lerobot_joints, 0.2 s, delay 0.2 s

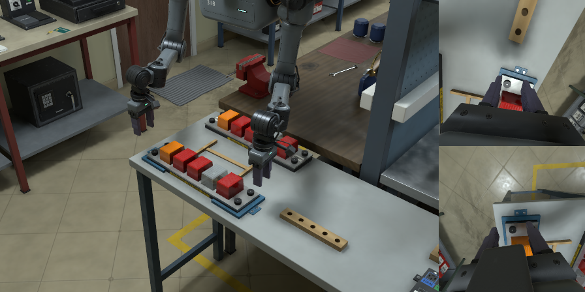R joints -1 11 -28 108 39 -105 79, 381 -168 122, 0 0 -100, -100 -4 0, 60. L joints -5 -9 27 110 -26 -103 -90, 365 347 117, 1 0 -100, 100 5 1, 42. Torso joints 638. Base. Camera 1496 1072 1154, -65 -51 -56, -62 79 -1
{"right_j1.pos": -1.2, "right_j2.pos": 11.3, "right_j3.pos": -28.4, "right_j4.pos": 108.1, "right_j5.pos": 39.1, "right_j6.pos": -104.8, "right_j7.pos": 78.5, "right_grip.pos": 64, "left_j1.pos": -5.0, "left_j2.pos": -8.8, "left_j3.pos": 27.1, "left_j4.pos": 110.1, "left_j5.pos": -25.7, "left_j6.pos": -102.5, "left_j7.pos": -89.8, "left_grip.pos": 44, "t1.pos": 637.8, "forward.pos": 0.0, "left.pos": 0.0, "turn_left.pos": 0.0}

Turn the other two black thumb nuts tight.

{"right_j1.pos": -1.4, "right_j2.pos": 11.3, "right_j3.pos": -28.4, "right_j4.pos": 108.2, "right_j5.pos": 39.2, "right_j6.pos": -104.6, "right_j7.pos": 78.4, "right_grip.pos": 64, "left_j1.pos": -4.7, "left_j2.pos": -8.4, "left_j3.pos": 27.1, "left_j4.pos": 110.5, "left_j5.pos": -23.9, "left_j6.pos": -103.3, "left_j7.pos": -86.6, "left_grip.pos": 64, "t1.pos": 637.8, "forward.pos": 0.0, "left.pos": 0.0, "turn_left.pos": 0.0}
